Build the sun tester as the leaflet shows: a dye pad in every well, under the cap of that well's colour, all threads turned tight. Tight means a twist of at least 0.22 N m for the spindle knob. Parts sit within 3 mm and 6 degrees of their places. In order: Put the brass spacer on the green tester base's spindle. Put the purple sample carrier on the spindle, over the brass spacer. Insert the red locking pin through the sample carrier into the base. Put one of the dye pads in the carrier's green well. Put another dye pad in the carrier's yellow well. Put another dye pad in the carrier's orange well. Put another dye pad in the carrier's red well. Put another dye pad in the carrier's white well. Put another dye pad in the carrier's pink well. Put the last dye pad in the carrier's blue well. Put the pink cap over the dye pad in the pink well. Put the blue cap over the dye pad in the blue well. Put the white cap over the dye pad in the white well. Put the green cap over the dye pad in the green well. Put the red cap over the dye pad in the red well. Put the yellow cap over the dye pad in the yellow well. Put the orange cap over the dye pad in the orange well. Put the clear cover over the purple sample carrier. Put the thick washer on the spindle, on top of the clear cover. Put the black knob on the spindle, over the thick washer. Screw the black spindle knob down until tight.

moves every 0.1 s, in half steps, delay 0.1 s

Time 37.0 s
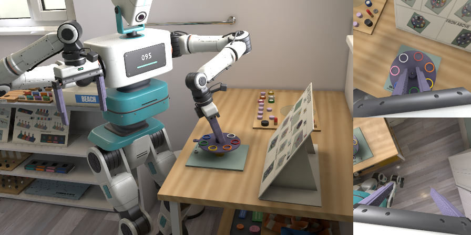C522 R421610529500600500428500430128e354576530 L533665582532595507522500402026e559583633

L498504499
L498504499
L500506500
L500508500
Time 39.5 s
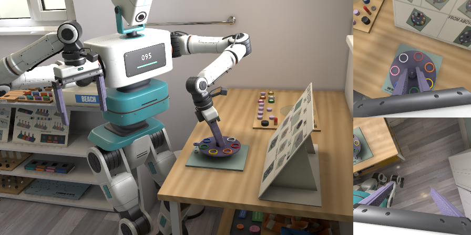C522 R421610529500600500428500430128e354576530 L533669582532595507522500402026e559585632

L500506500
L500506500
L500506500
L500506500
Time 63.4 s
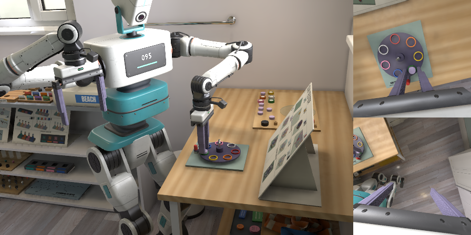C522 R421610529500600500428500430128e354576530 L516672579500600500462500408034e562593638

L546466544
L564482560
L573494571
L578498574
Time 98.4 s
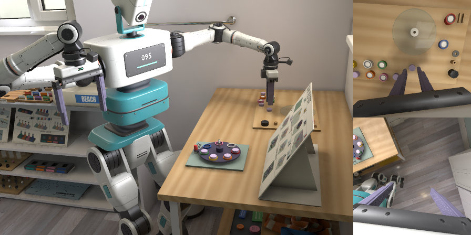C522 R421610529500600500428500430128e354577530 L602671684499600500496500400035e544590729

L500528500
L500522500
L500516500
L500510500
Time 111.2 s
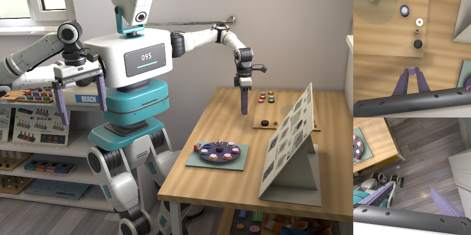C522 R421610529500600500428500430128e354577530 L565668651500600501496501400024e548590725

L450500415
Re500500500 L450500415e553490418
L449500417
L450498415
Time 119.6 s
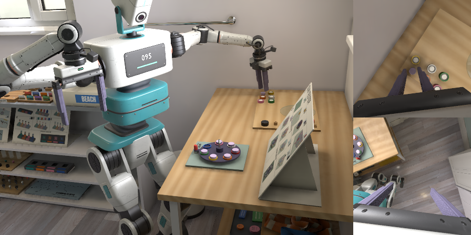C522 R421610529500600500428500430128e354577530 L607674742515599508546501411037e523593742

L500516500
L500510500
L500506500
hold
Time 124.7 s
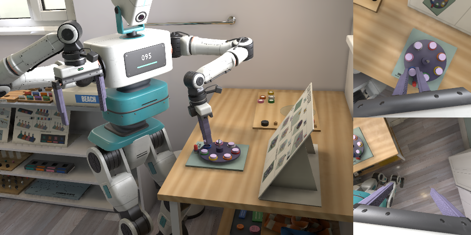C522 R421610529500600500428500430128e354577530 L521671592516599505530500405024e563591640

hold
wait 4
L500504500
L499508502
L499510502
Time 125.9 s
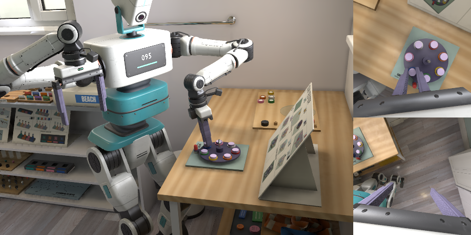C522 R421610529500600500428500430128e354577530 L521673593516599505530500405024e563592640

hold
L500502500
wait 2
L502500501500500500510
hold
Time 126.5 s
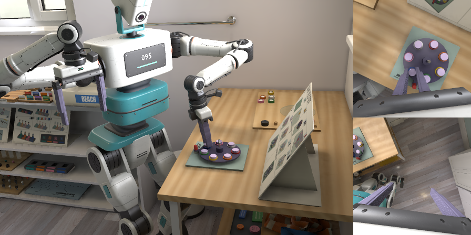C522 R421610529500600500428500430128e354577530 L521674592516599505530500405024e563593640

L500500500
hold
hold
hold
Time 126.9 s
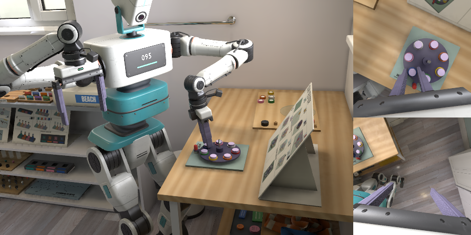C522 R421610529500600500428500430128e354577530 L521674592516599505530500405034e563593640

L501490503
L502474504
L511468519
L527476546
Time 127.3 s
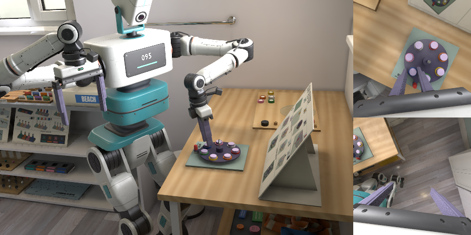C522 R421610529500600500428500430128e354577530 L521670593516599505530500405034e564590643

L544486569499500502500
L552492581500500504500
L555496588500500504500
L557500589501500503500e505490632
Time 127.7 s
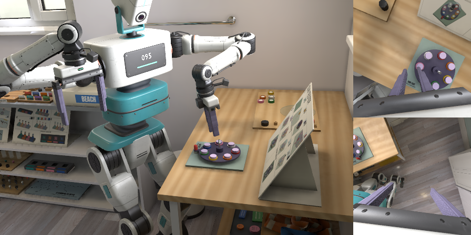C522 R421610529500600500428500430128e354577530 L530668607514599504530500405034e569589660

L557500589501500503509
L554500590501500503500
L556500591501500503500
L557500589501500503500
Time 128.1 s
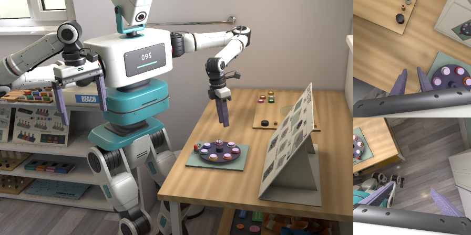C522 R421610529500600500428500430128e354577530 L544667629511599503530500405043e564588699

L557500589501500503500
L556500591501500503500
L556500591501498503500
L557500589501498503500
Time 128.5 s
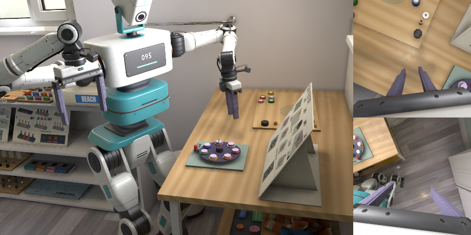C522 R421610529500600500428500430128e354577530 L556667649508600502530499405043e548589725

L557500589501500503500e425512564
L557502589501500503500
L557500589501500503500
L557500589501500503500
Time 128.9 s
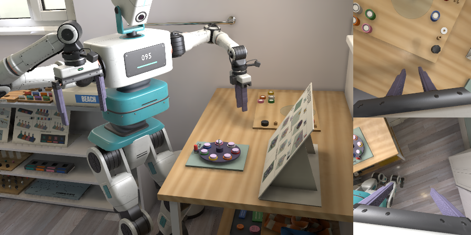C522 R421610529500600500428500430128e354577530 L569668669505600501531500405043e533591737

L557500589501500503500e459508523
L556500591501500503500
L557500589
L557502589501500503500
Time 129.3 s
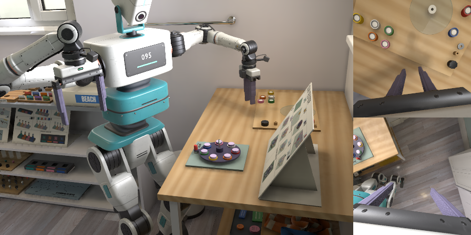C522 R421610529500600500428500430128e354577530 L580667687503600501531500405043e527592741

L554502585e500502500
L550506578501500503500e504508498
L543508566
L533510552
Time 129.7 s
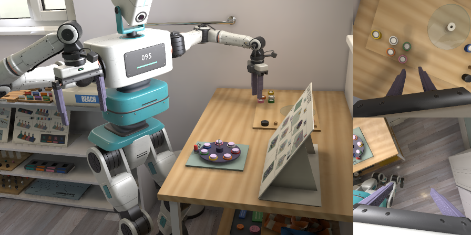C522 R421610529500600500428500430128e354577530 L592668706500600500531500405043e526593741

L522510536
L512510518500500500500
L506508506
L502504501
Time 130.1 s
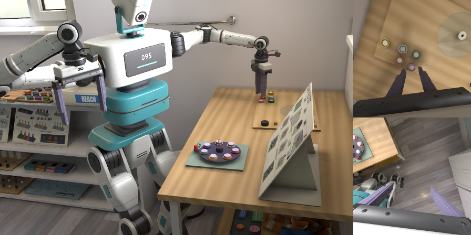C522 R421610529500600500428500430128e354577530 L597671714499600499531500405043e528592740

hold
L500500500
hold
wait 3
L500512500
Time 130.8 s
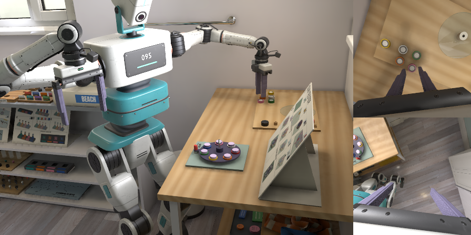C522 R421610529500600500428500430128e354577530 L597671714500600500531500405043e528592740

L500526500
L500530500
L500528500
L500522500
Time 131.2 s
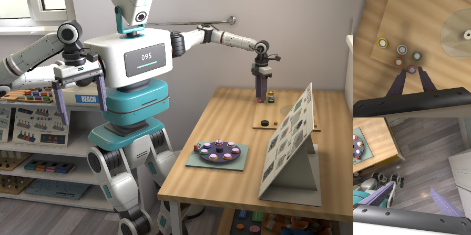C522 R421610529500600500428500430128e354577530 L597677714499600500531500405043e529592739

L500516500
L500510500
L500506500
hold
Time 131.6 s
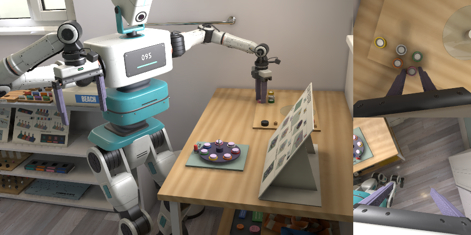C522 R421610529500600500428500430128e354577530 L597679714500600500531500405043e529592739

hold
L500500500500500500480
hold
hold
hold
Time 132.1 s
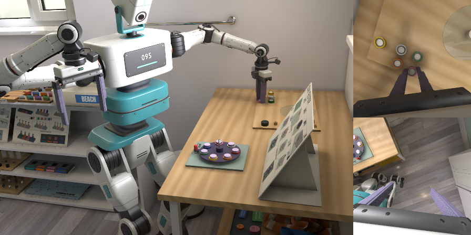C522 R421610529500600500428500430128e354577530 L597680714500600500531500405032e529592739

hold
hold
L498482496
L495466490e490506505
L484458473500502500500
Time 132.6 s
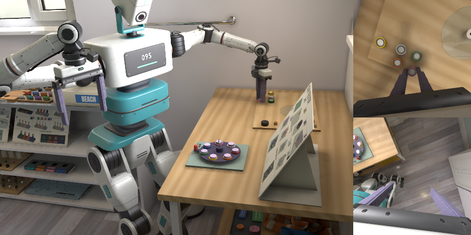C522 R421610529500600500428500430128e354577530 L597677714500600500531500405032e529592739

L474458452
L461468435502504501500
L454478420
L453488415499504502500e508504495
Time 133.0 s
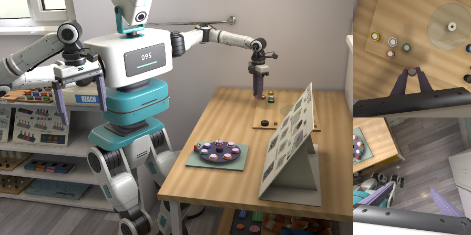C522 R421610529500600500428500430128e354577530 L589668699500600501528501404032e527591740

L451494414499504502500e514504493
L452498412497504501500e523498486
L451500414499504502500e530496483
L451500414499504502500e536498478
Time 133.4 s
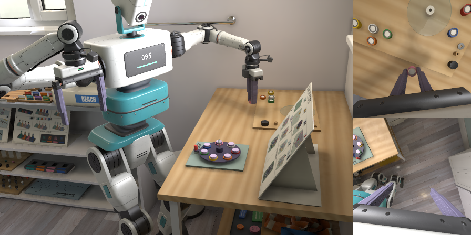C522 R421610529500600500428500430128e354577530 L579668682500600501526501403032e530591739

L452500412499504502500e541498474
L452500412497504501500e545498467
L451500414497504501500
L451500414499504502500
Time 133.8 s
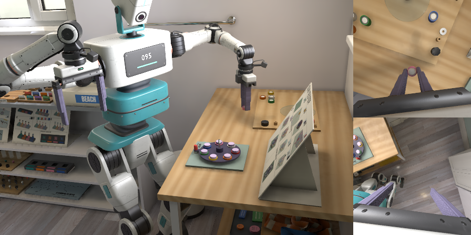C522 R421610529500600500428500430128e354577530 L569668663500600500523500403032e539591733

L451500414499504502500
L453500415
L453500415500504500500
L451500414
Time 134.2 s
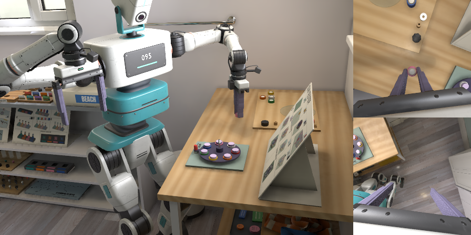C522 R421610529500600500428500430128e354577530 L556668641500600501520501402032e556589715

L452500412497504501500e552492408
L452500412497504501500e542490401
L452500412497504501500e537492398
L453500415499504502500e529498393
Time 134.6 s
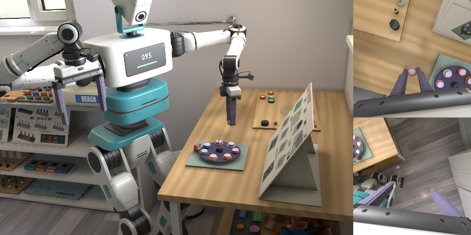C522 R421610529500600500428500430128e354577530 L546668622500600500517500401032e566587692

L453500415499504502500e519500393
L454504420e512500401
L460504429498504499500e502500408
L467504441
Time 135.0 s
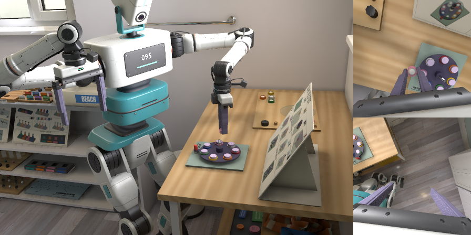C522 R421610529500600500428500430128e354577530 L537668606500600501515501401032e569587674

L476508456
L487506472
L493508488499502502500
L498504496
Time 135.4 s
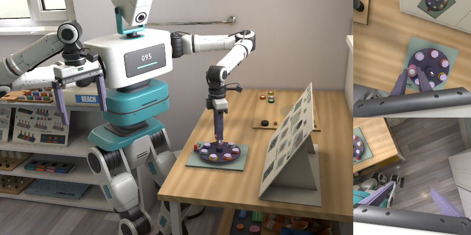C522 R421610529500600500428500430128e354577530 L532670597500600500513500401032e569588661

hold
L500500500
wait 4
L500506500
L502510501
L502510501
